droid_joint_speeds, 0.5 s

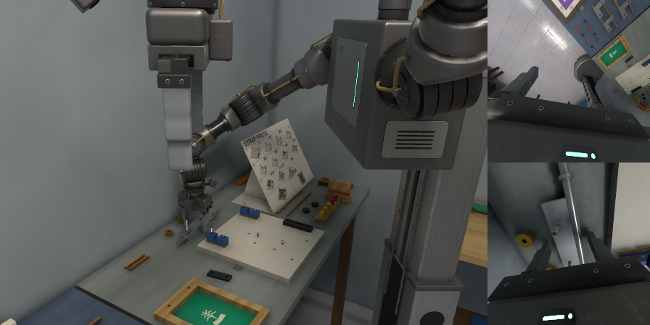R joints 52 33 -81 64 -63 -22 53, 510 -319 20, 0 0 -100, -87 49 0, 68. L joints -15 139 16 104 -69 44 127, 428 477 586, 0 0 -100, 0 -100 0, 110. Torso joints 928. Base. Camera 381 856 703, -3 -93 -36, -100 2 2

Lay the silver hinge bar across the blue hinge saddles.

[-0.01, -0.01, -0.01, -0.03, 0.02, 0.01, -0.02, 0.74, 0.00, 0.00, 0.00, 0.00, 0.00, 0.00, 0.00, 0.00, 0.000, 0.000, 0.000, 0.000]
